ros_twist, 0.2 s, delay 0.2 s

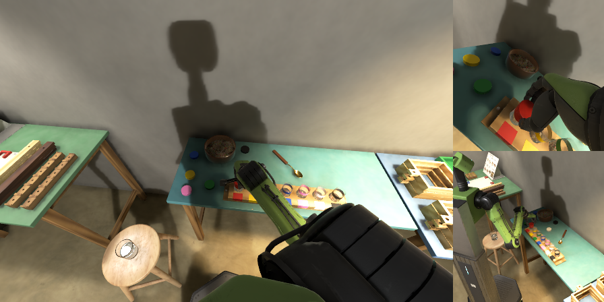R 418 -272 85, 0 0 -100, 89 -46 0, 37, tips 15 18 124, 24 70 125, 6 71 124, -10 43 56. Base. Head -30 49. Camera 117 -39 701, 57 -33 -75, -50 -87 0

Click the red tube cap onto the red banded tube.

twist: {linear: {x: 0.000, y: -0.002, z: 0.010}, angular: {x: 0.00, y: 0.00, z: 0.00}}
gripper: {position: 0.022}
thumb: {thumb_x: 0.000, thumb_y: -0.030, thumb_z: 0.010}
index: {index_x: 0.001, index_y: 0.010, index_z: 0.005}
middle: {middle_x: 0.000, middle_y: 0.010, middle_z: 0.006}
ring: {ring_x: 0.000, ring_y: 0.000, ring_z: 0.000}
cmd_vel: {linear: {x: 0.000, y: 0.000}, angular: {z: 0.00}}
head: {pan: 0.00, tilt: 0.00}
